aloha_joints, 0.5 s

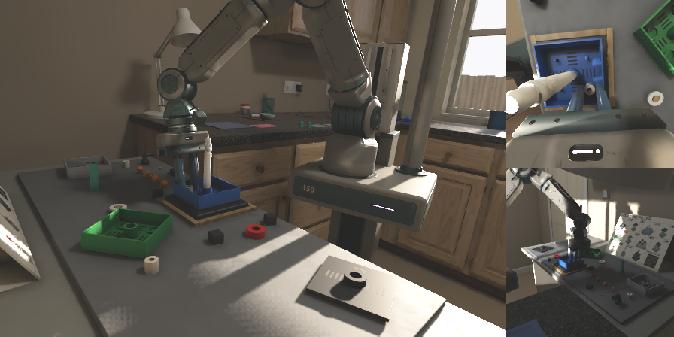R joints 9 38 -36 108 42 54 34, 464 -240 58, 5 22 -97, 97 -24 0, 22. Torso joints 476. Camera 965 258 295, -81 -53 -26, -56 83 7
[0.157, 0.664, -0.627, 1.892, 0.736, 0.943, 0.602, 0.20, 0.476]

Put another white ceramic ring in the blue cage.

[0.080, 0.589, -0.694, 1.840, 0.666, 1.051, 0.708, 0.20, 0.475]
